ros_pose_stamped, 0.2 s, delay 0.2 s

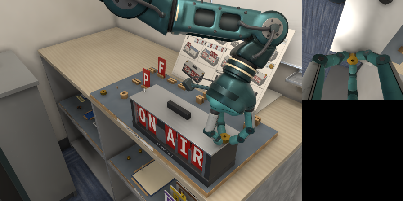R 501 -252 153, -1 -1 -100, 97 22 -1, 19, tips 0 -17 151, 15 9 151, -16 9 151. Base. Camera 219 -598 555, 25 78 -57, 94 -35 -6
pose: {position: {x: 0.5013, y: -0.2523, z: 0.1529}, orientation: {x: -0.623, y: -0.782, z: 0.005, w: 0.000}}
gripper: {position: 0.0185}
thumb: {thumb_x: 0.0000, thumb_y: -0.0173, thumb_z: 0.1509}
index: {index_x: 0.0149, index_y: 0.0086, index_z: 0.1514}
middle: {middle_x: -0.0156, middle_y: 0.0090, middle_z: 0.1514}
base: {forward: 0.0000, left: 0.0000, turn_left: 0.000}

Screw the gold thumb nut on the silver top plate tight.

pose: {position: {x: 0.5026, y: -0.2541, z: 0.1534}, orientation: {x: -0.590, y: -0.808, z: 0.000, w: -0.001}}
gripper: {position: 0.0050}
thumb: {thumb_x: 0.0000, thumb_y: -0.0169, thumb_z: 0.1504}
index: {index_x: 0.0134, index_y: 0.0076, index_z: 0.1504}
middle: {middle_x: -0.0142, middle_y: 0.0081, middle_z: 0.1505}
